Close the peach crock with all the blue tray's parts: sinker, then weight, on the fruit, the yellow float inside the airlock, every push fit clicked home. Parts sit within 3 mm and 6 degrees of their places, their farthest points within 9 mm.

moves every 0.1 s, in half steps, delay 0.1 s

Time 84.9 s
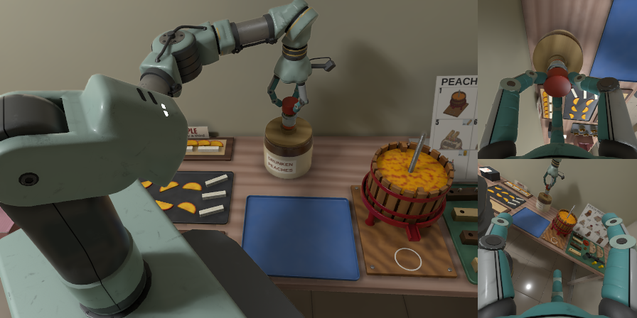C544 R576596274488533594599511509142t500418647i571541647m429541647e558634187 L527644452498600508545508411038t500527645i523487645m476486645e461589423

L496512499
hold
hold
hold
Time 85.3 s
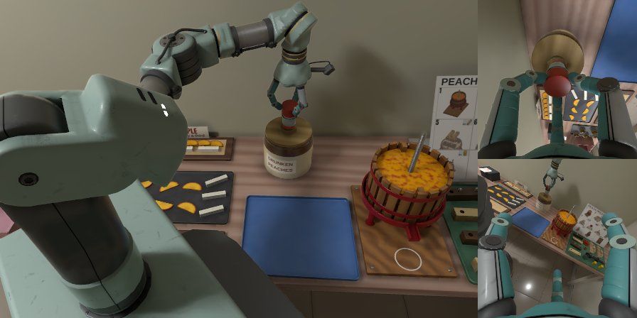C544 R576596274488533594599511509142t500418647i571541647m429541647e558634187 L527646452498600508545508411038t500527645i523487645m476486645e461591423

L498502500500500498500
L498506500
L496512501
L496514501
L496516503498500498500
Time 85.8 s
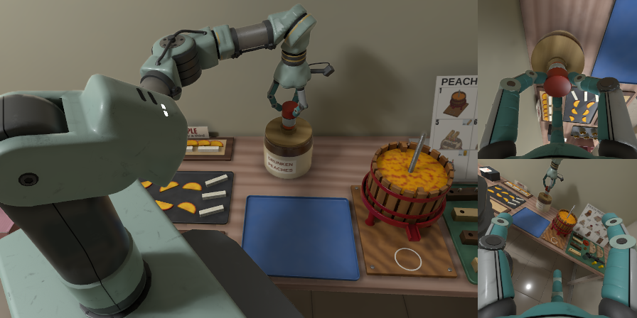C544 R576596274488533594599511509142t500418647i571541647m429541647e558634187 L527647452498600508545508411038t500527645i523487645m476486645e461592423

L497520505493500497500
L495528507489500498500
L494538511487500496500
L494544511487500498500i464521474m537522473
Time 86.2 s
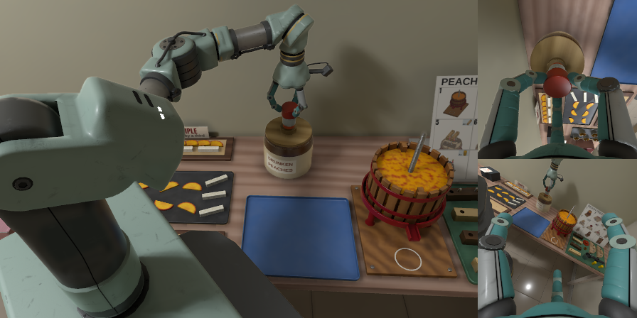C544 R576596273488533594599510509142t500418647i571541647m429541647e558634187 L527648452500600505545505411038t500527645i523487645m476486645e461593423

L496546509489500498500
L497546505
Lt500472485i464522475m537522475
L496530503
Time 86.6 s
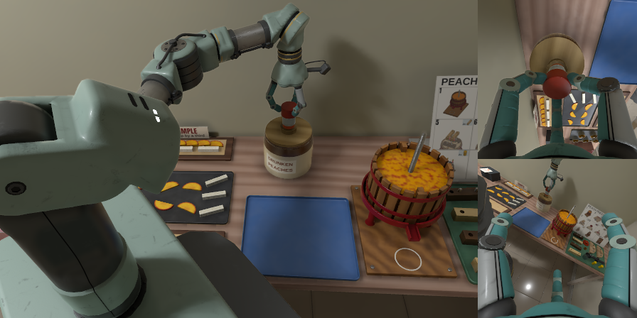C544 R576596273488532594599510509142t500418647i571541647m429541647e558634187 L526649454503600500546499411037t500526644i522486644m476485644e462594423

L496514503
L496502503
L496492501
L496492501
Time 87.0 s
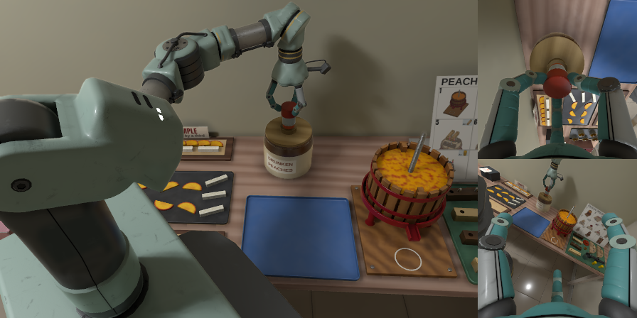C544 R576596274488533594599511509142t500418647i571541647m429541647e558634187 L526649454501600499545498411037t500526644i522486644m476486644e463593423

L496492499
hold
hold
hold
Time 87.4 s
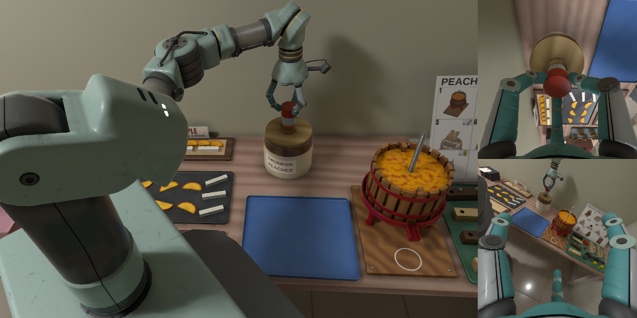C544 R576596274488533594599511509142t500418647i571541647m429541647e558634187 L526649454501600499545499411038t500527644i523486645m476486645e462593423

Lt500484494i480512490m521512490
Lt500499500i499500500m501500500
Lt500501500i501499500m499499500
Lt500502500i502499500m498499500
Lt500503499i502499499m498499499
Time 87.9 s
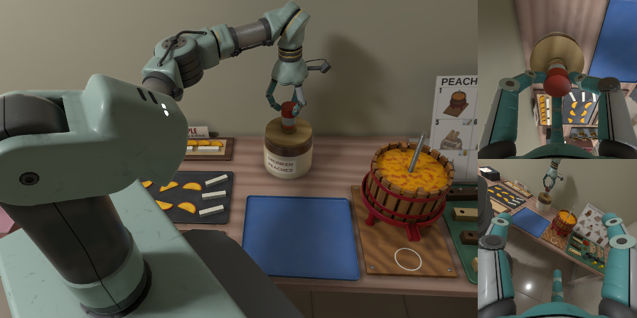C544 R576596274488533594599511509142t500418647i571541647m429541647e558634187 L526648454501600499545499411041t500528645i524486646m475485645e462593423

Lt500508500i508496500m493496500
Lt500515501i513493501m488494501
Lt500512501m489494501
Lt500507501m493496501
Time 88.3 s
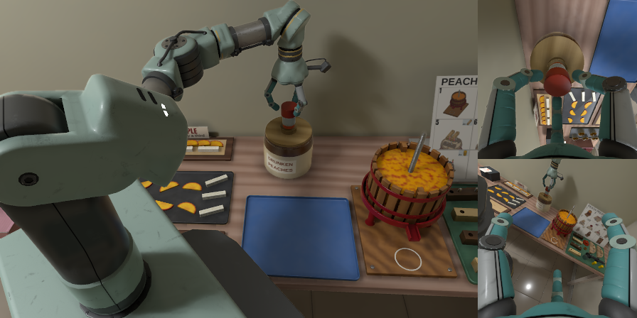C544 R576596274488533594599511509142t500418647i571541647m429541647e558634187 L526648454501600499545499411058t500538645i532482646m468481645e462592423

Li503498500
Lt500501500i502499500
Lt500501500
L498488498m499500500
L498472498
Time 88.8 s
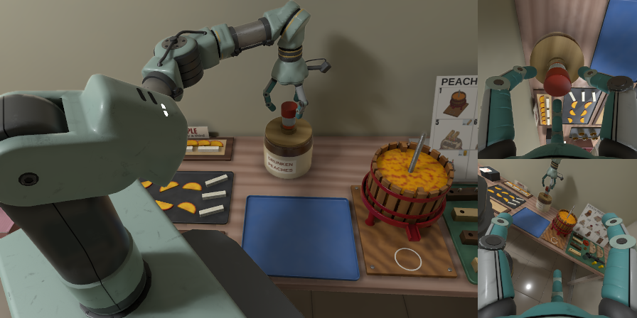C544 R576596274488533594599511509142t500418647i571541647m429541647e558634187 L526648454501600499545499411074t500545646i539478646m461477646e462592423

L493450495504500497500
L487436486513500491500
L476438474523500483500
L465450460530500478500
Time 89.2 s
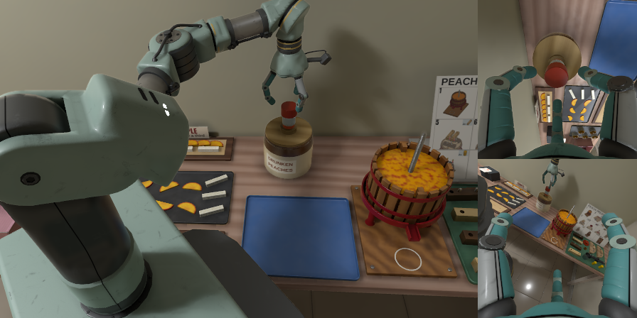C544 R576596274488533594599511509142t500418647i571541647m429541647e558634187 L526641453504600503545501411074t500545646i539477646m461478646e460589424

L457464449536500474500
L454476444537500472500
L455482440537500472500
L455486440537500472500
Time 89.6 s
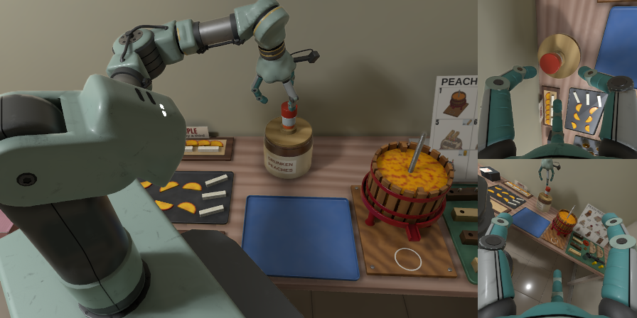C544 R576596274488533594599511509142t500418647i571541647m429541647e558634187 L519634446519595524546513412074t500545646i539477646m461478646e441589427

L455484440537500472500
L456486442538500474500
L461486449532500477500
L469490459525500483500
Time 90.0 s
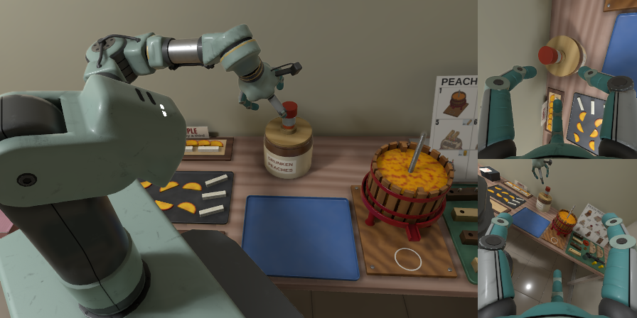C544 R576596274488533594599511509142t500418647i571541647m429541647e558634187 L512632436534583544550524417074t500545646i539477646m461478646e426592426

L480492473516500489500
hold
L497498495502500498500
hold
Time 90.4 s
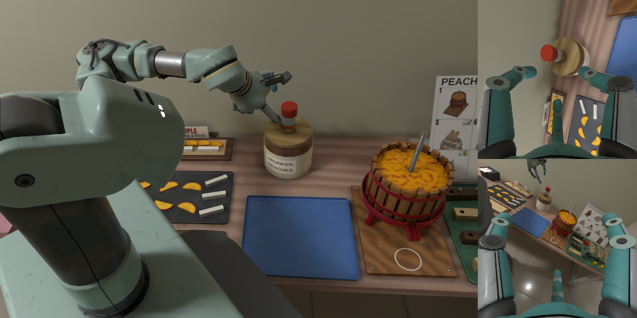C544 R576596274488533594599511509142t500418647i571541647m429541647e558634187 L509631432539576552551528419074t500545646i539477646m461478646e421593426

hold
hold
hold
hold
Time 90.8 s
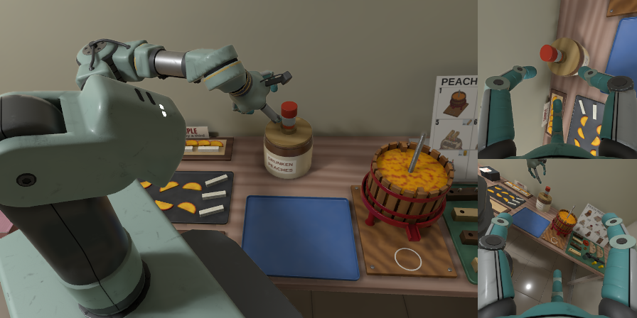C544 R576596274488533594599511509142t500418647i571541647m429541647e558634187 L510631432539576551552528419074t500545646i539477646m461478646e421593426

hold
hold
hold
hold
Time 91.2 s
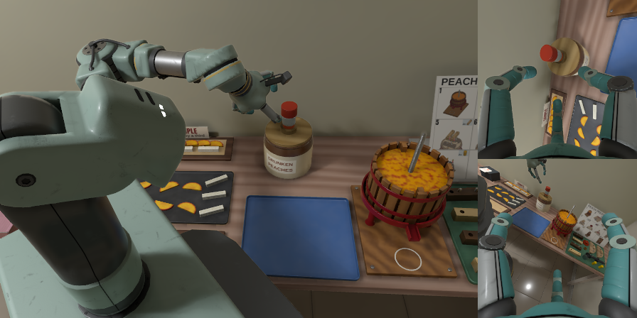C544 R576596274488533594599511509142t500418647i571541647m429541647e558634187 L510631432539576551552528419074t500545646i539477646m461478646e421593426

done
